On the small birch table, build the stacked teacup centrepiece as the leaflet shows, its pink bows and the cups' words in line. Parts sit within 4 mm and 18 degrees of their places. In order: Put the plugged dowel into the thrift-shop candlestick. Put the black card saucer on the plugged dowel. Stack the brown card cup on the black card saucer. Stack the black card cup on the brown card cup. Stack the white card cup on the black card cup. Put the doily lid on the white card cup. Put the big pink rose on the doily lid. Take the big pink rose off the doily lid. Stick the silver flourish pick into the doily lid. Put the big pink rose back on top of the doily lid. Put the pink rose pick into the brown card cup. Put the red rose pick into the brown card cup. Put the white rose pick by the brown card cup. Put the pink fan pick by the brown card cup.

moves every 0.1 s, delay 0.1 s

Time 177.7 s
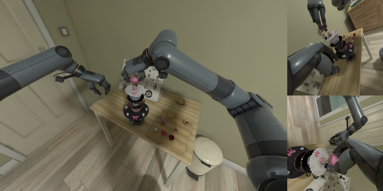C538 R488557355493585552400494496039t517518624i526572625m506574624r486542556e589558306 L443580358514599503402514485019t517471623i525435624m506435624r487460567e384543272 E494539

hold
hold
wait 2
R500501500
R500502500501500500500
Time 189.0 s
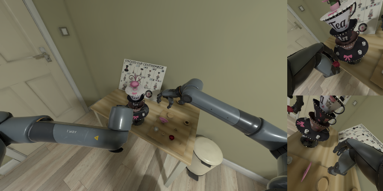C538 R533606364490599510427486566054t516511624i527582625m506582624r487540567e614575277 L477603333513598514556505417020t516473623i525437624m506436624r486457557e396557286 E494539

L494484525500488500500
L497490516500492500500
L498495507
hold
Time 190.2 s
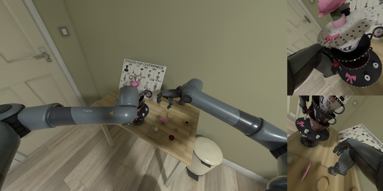C538 R533606364490599509427486566054t516511624i527582625m506582624r487540567e614575276 L477602345509599512569502427020t516473623i525437624m506436624r486457557e403557291 E494539

L500503499
hold
hold
L500501500
L499501500499500500500
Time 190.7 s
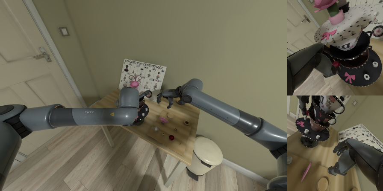C538 R533606364490599510427486566054t516511624i527582625m506582624r487540567e614575276 L477603345510599512569502427020t516473623i525437624m506436624r486457557e403557291 E494539

L499501500
L500501500
L500502500
L500502500
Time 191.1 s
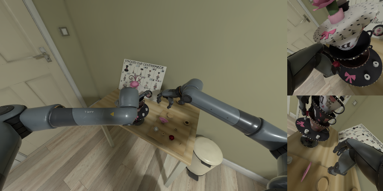C538 R533606364490599510427486566054t516511624i527582625m506582624r487540567e614575276 L477603345510599511569502427020t516473623i525437624m506436624r486457557e403557291 E494539

L500502500m500504498
L500502500
hold
hold
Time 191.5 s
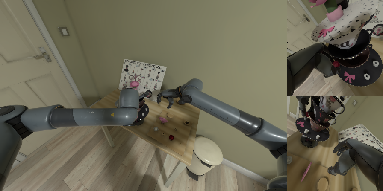C538 R533606364490599510427486566054t516511624i527582625m506582624r487540567e614575276 L477604345509599511569502427020t516473623i525437624m506436624r486457557e403558291 E494539

Lt501495499i500502499m500502499
Li500502500r500501501
hold
L500500500r500501502
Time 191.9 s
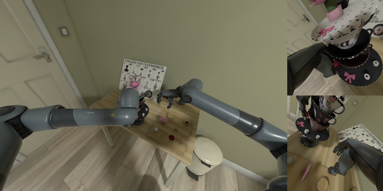C538 R533606364490599510427486566054t516511624i527582625m506582624r487540567e614575276 L477604345510599511569502427021t517473623i525436625m506436624r487458557e403558291 E494539

L500501500
L500502500
L500503500
L500504500
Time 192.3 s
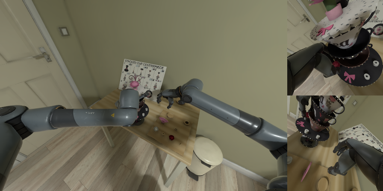C538 R533606364490599510427486566054t516511624i527582625m506582624r487540567e614575276 L477605345509599511569502427021t517473623i525436625m506436624r487458559e403558291 E494539

L500504500
hold
L500501500
hold
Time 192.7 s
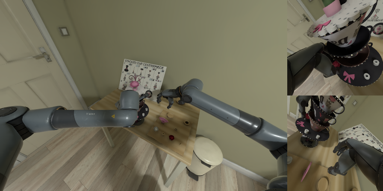C538 R533606364490599510427486566054t516511624i527582625m506582624r487540567e614575276 L477606345509599511569502427021t517473623i525436625m506436624r487458559e403559291 E494539

hold
Lt500496499
Lt500499500i500501500m500501500
Lt500501500i500499500m500499500
Lt500501500i500498500m500498500
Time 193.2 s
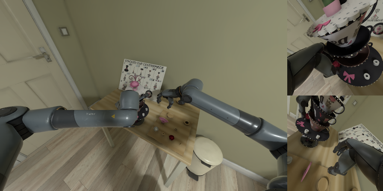C538 R533606364490599510427486566054t516511624i527582625m506582624r487540567e614575276 L477606345510599511569502427022t517474623i525436625m506436624r487458559e403559291 E494539

Lt500502500i500498500m500498500
Lt500502500i500497500m500497500
Lt500503500i500497500
Lt500501500i500495500m500497500r500501504
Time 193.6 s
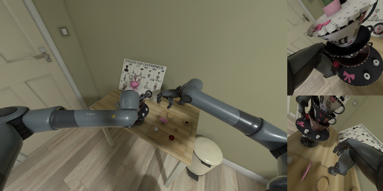C538 R533606364490599510427486566054t516511624i527582625m506582624r487540567e614575276 L477606345510599511569502427027t517476623i525433625m506433624r487458559e403559291 E494539

Lm500498501r500501505
Li500498500m500498501r500501505
Lr500501504
hold
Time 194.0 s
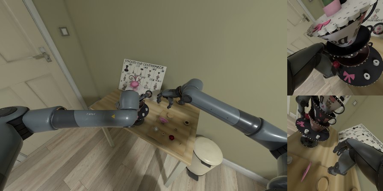C538 R533606364490599510427486566054t516511624i527582625m506582624r487540567e614575276 L477606345510599511569502427031t517477623i526429625m506430625r487459564e403559291 E494539

Lr500500502
hold
hold
R501500497501498500500 L499497499
R502501494502495500500t500501500 L499492498
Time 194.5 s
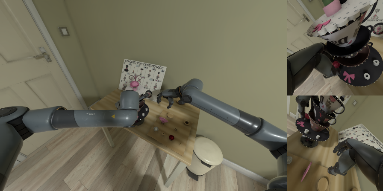C538 R533606363490599510426486566054t516511624i527582625m506582624r487540567e614575276 L477606345510599511569502427031t517477623i526429625m506430625r487460566e403559291 E494539

R503502489504490500500m500499500 L498485498
R504503485506486500500m500500501 L496480498500501501500
R504504483507484500500t501505500i500498500m500498500 L493482499501505501500
R505504482507483500500t500502500 L491487501501510501500
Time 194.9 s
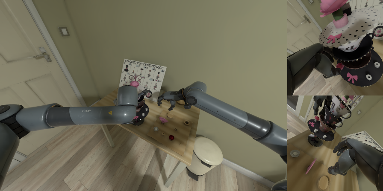C538 R534607358487598516415481549052t517513624i527581625m506582625r487540567e618573270 L475599344509599512566503425031t517477623i526429625m506430625r487460566e400556289 E494539

R505504482506483500500t500504500i500497500m500497500 L487494503501514502500e482488486
R505505482506483500500t500500499i500499500m500499500 L485498505501516502500
R504505481507482500500t500499500 L485500506502517502500
R505504482507482500500t500501500i500499500m500499500 L486501506502518502500
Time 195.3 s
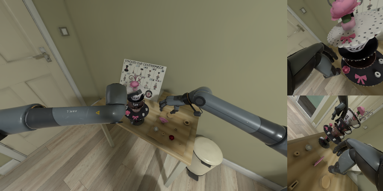C538 R536609350482596523405477522048t517515623i526579625m506579625r487540567e621572264 L469597346509599511547506412031t517477623i526429625m506430625r487460566e392552282 E494539

R505504482507483500500t500500501 L485502505502518502500
R505505483506483500500t500501500 L485503505501517502500
R505505483506483500500i500499500m500499500 L486503506502517502500
R506504482507483500500t500501500 L486504506502518502500
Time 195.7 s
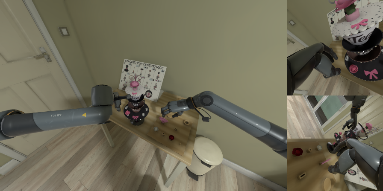C538 R538611342476593528403476495046t517516624i526578625m506578625r487540567e622574259 L463598349509599511521509403031t517477623i526429625m506430625r487460566e384550273 E494539

R506504482507483500500t500505500i500497500m500498500r500500499 L486505505502518501500
R505505482507482500500t500501500i500499500m500499500r500500501 L485506505501517501500
R505505483507482500500t500504499i500497499m500497499r500500499e500503495 L486506506501517502500
R505505483506483500500t500501500i500499500m500499500r500500501 L486506506501518502500
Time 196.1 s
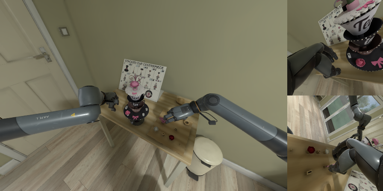C538 R541613335468589531408479466042t517518624i526576625m506577624r487540567e622576255 L457601351509599511494511401031t517477623i526429625m506430625r487460567e379548264 E494539

R506505483506483500500t500499500 L486506506502518502500
R505504482507483500500t500499500 L486505505502517502500
R505504483507483499500m500499500 L486505505502517502500
R505505483507483499500m500499500 L486506505501517501500e498488493
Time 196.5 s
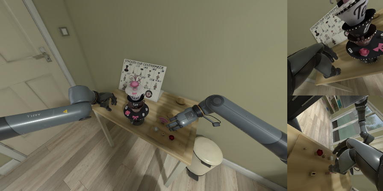C538 R543615327460586531420484442041t517518623i526576625m506576625r487540567e622578252 L451604354509599511467513407031t517477623i526429625m506430625r487460567e377546259 E494539

R505505483507483500500t500504500i500497500m500498500r500500499 L486506506501518502500e499489496
R505504483506483500500t500501500i500498500 L486505506502518502500e500491498
R505504484506483500500t500505500i500497500m500498500 L487505505502516502500e501495501
R505504485506484500500t500499500i500501500m500499500 L488504505502515502500e502496503
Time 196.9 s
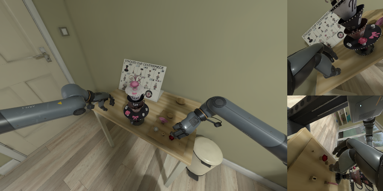C538 R545617319452583529438491422036t517521623i526573625m506574625r487540566e622578250 L445606356509599511443514419031t517477623i526429625m506430625r487460567e377542259 E494539

R504503489504489500500t500499500i500501500 L491504504501511501500
R502502493502493500500i500501500 L494502502500507501500
R501501497 L498500501500504501500
L500500500
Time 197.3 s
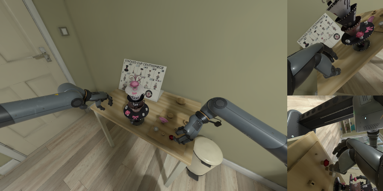C538 R546618316449582527448495415037t517520623i526574625m506573625r487540566e622578249 L442607357509599511433514427031t517477623i526429625m506430625r487460567e378541259 E494539

R500500500500500499500
hold
hold
R499505501
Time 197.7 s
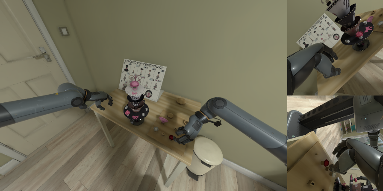C538 R546618316449582527448496415037t517520623i526574625m506573625r487540566e622578249 L442607357509599510433514427031t517477623i526429625m506430625r487460567e378541260 E494539

R497510502
R494515504501500500500
R492518506
R492516506
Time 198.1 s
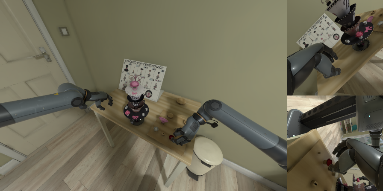C538 R543624318449582527448496415037t517520623i526574625m506573625r487540566e621582251 L442607357509599510433514427031t517477623i526429625m506430625r487460567e378541260 E494539

R493513505e496505507
R495509503e498502505
R497505502
R499502501
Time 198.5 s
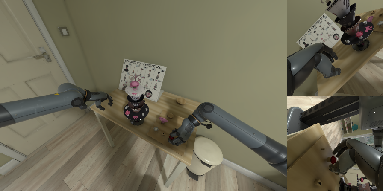C538 R541628319449582527448496415037t517520623i526574625m506573625r487540566e620583253 L442607357509599510433514427031t517477623i526429625m506430625r487460567e378541260 E494539

hold
R500500499
Rt500505500i499495500m500495500
R500500500500499500500
Ri499494500m500495500
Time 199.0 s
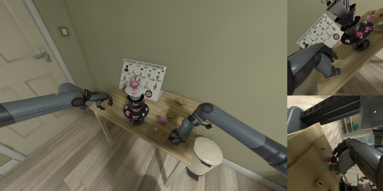C538 R541628319449582527449496414031t517523623i526570625m506570625r487540566e619584254 L442607357509599510433514427031t517477623i526429625m506430625r487460567e378541260 E494539

Rt500504500i499494500m500495500
Ri499494500m500495500
Rt500504500i499494500m500495500
Rt500499500i500498500m500499500
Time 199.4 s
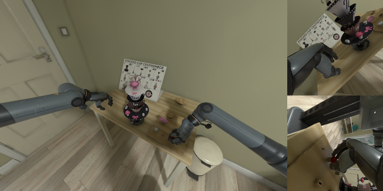C538 R541628319449582527449496414023t517526624i525565625m506565625r487540566e619584254 L442607357509599510433514427031t517477623i526429625m506430625r487460567e378541260 E494539

Rt500504499i500497499m500499499
Rt501508498i500496498m500497498r500500497
hold
Rt501508499i500494499m500496499r500500497
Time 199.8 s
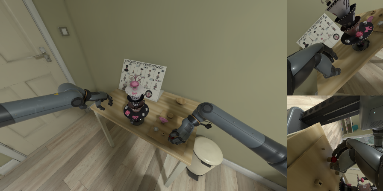C538 R541628319449582527449496414021t517527623i525565625m506564624r487540564e619584254 L442607357509599510433514427031t517477623i526429625m506430625r487460567e378541260 E494539

Rr500500497
Rr500500497
Rt500507498r500500497
R500500500
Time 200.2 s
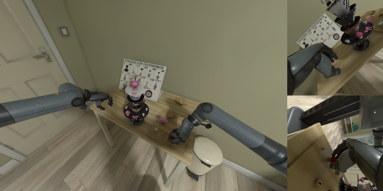C538 R541628319449582527449496414021t517527624i525564625m506564624r487540561e619584254 L442607357509599510433514427031t517477623i526429625m506430625r487460567e378541260 E494539

R500497500r500501497
R500492499
R497485501500501500500
R492478504r500501499
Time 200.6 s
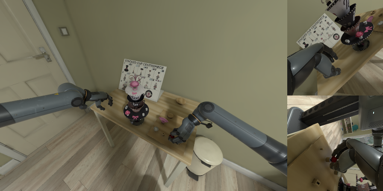C538 R540625319449582527448496414021t516527623i525564625m506564624r487541558e620583254 L442607357509599510433514427031t517477623i526429625m506430625r487460567e378541260 E494539

R482474510500502500500
R471474516500503500500
R464475521500504500500
R461475523500505500500
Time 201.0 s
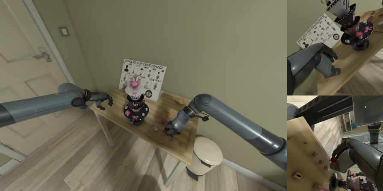C538 R529613326451582529445496417021t516526623i525564625m506564624r487542557e616584265 L442607357509599510433514427031t517477623i526429625m506430625r487460567e378541260 E494539

R462475523500505500500
R462475523501505501500
R462476522501505501500
R464477521500505500500t502508498r500501499
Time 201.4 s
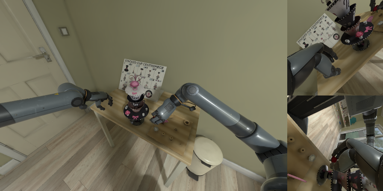C538 R512603336453582533439496421021t516526623i525564625m506564624r487542557e607585281 L442607357509599510433514427031t517477623i526429625m506430625r487460567e378541260 E494539

R470480517500504500500
R480486511e488494517
R490492506501502501500
R497497502
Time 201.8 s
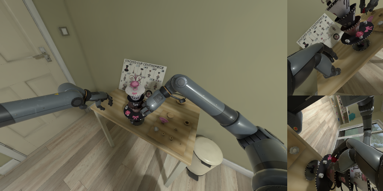C538 R503596341455582534436496424021t517527623i525564625m506564624r486543556e601582289 L442607357509599510433514427031t517477623i526429625m506430625r487460567e378541259 E494539

hold
hold
hold
R498503501500500499500
R496506503499500499500
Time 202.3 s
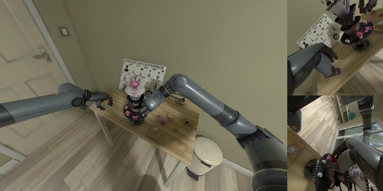C538 R502596342454582535435497424021t517526623i525564625m506564624r486543556e600583290 L442607357509599510433514427031t517477623i526429625m506430625r487460567e378541260 E494539

R494509505498500498500
R494511506
R496509504499500499500
R499507500
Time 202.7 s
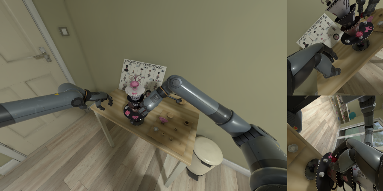C538 R500600344456584533435496424021t517526623i525564625m506564624r486543556e597584292 L442607357509599510433514427031t517477623i526429625m506430625r487460567e378541259 E494539

hold
R501501500
hold
R500500500
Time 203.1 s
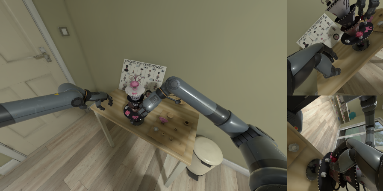C538 R500602344457584533435496424021t517526623i525564625m506564624r486543556e597584292 L442607357509599510433514427031t517477623i526429625m506430625r487460567e378541260 E494539

hold
R500500500501500499500
R500501500
hold
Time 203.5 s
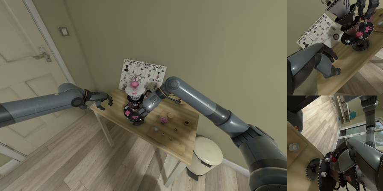C538 R500602344457584534435497424021t517526623i525564625m506564624r486543556e597584292 L442607357509599510433514427031t517477623i526429625m506430625r487460567e378541260 E494539

R500502500
R501502500
R501503500
R500503500
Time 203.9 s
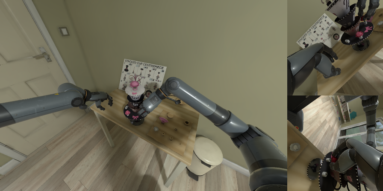C538 R500603344457584534435497424021t517527623i525564625m506564624r486543556e597584291 L442607357509599510433514427031t517477623i526429625m506430625r487460567e378541260 E494539

R499504500
R500504499
R500504499
R500503500
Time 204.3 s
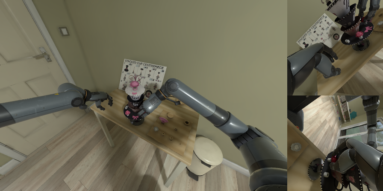C538 R500605344457584534435497424021t517527623i525564625m506564624r486543556e597585291 L442607357509599510433514427031t517477623i526429625m506430625r487460567e378541260 E494539

R500502500
hold
hold
Rt501506499i500496499m500498500
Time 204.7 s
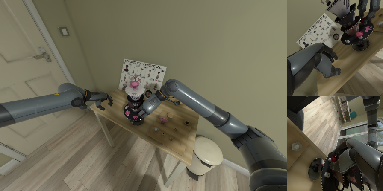C538 R500605344457584534435497424021t517526623i525564625m506564624r486543556e597585291 L442607357509599510433514427031t517477623i526429625m506430625r487460567e378541260 E494539

Rt500502500i500499500m500499500
Rt500499500i500501500m500501500
Rt500499500i500501500
Rt500498500i500502500m500502500
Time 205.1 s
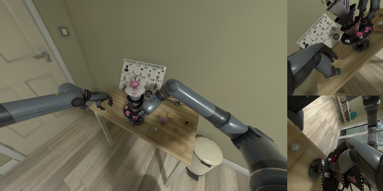C538 R500605344457584534435497424024t517525623i525565625m506565625r486543556e597585291 L442607357509599510433514427031t517477623i526429625m506430625r487460567e378541260 E494539

Rt500498500i500503500m500503500
Rt500496500i500504500m500504500
Rt500498500i501505500m500504500r500499503
Rt501500500r500499505
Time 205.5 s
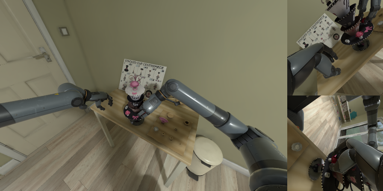C538 R500605344457584534435497424031t517522623i526569625m506569625r486543557e597585291 L442607357509599510433514427031t517477623i526429625m506430625r487460567e378541260 E494539

Rt500501500i500502499r500499505
Rr500499505
Rr500499505
Rr500499504
